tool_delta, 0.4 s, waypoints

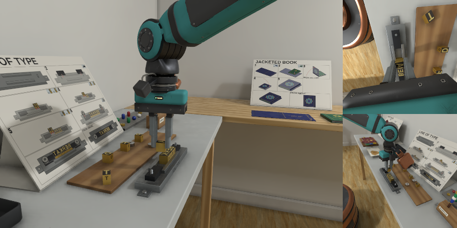R -21 188 538, 0 100 1, -98 0 18, 21. Camera 262, 0 22 98, 100 -1 0

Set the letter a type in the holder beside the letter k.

R507498506500500513479
